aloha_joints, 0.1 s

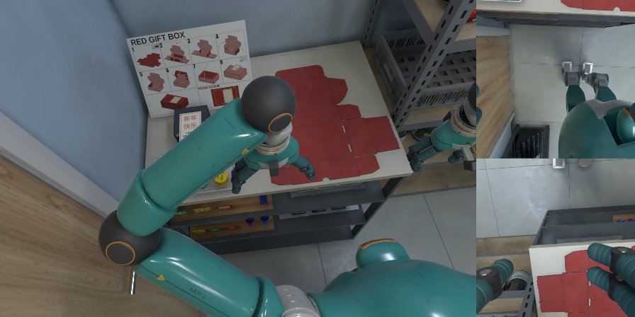R joints 113 67 -57 118 120 -105 -7, 345 -145 251, 0 0 -100, 0 100 0, 65, tips 0 -46 146, 12 36 147, -12 36 147. L joints 138 83 -69 110 -43 115 -20, 294 227 372, 0 0 -100, 0 -100 0, 126, tips 0 75 145, 12 -74 147, -12 -74 147. Torso joints 461. Base. Camera 42 249 929, 48 7 -87, -8 -99 -12
[2.413, 1.450, -1.212, 1.920, -0.748, 2.005, -0.344, 1.00, 0.000, 0.075, 0.145, 0.012, -0.074, 0.147, -0.012, -0.074, 0.147, 1.974, 1.170, -0.988, 2.057, 2.102, -1.831, -0.121, 0.51, 0.000, -0.046, 0.146, 0.012, 0.036, 0.147, -0.012, 0.036, 0.147, 0.461, 0.000, 0.000, 0.000]

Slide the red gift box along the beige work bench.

[2.411, 1.449, -1.212, 1.922, -0.749, 2.002, -0.343, 1.00, 0.000, 0.075, 0.145, 0.012, -0.074, 0.147, -0.012, -0.074, 0.147, 1.974, 1.170, -0.988, 2.057, 2.102, -1.831, -0.121, 0.42, 0.000, -0.037, 0.146, 0.012, 0.032, 0.147, -0.012, 0.032, 0.147, 0.461, 0.000, 0.000, 0.000]
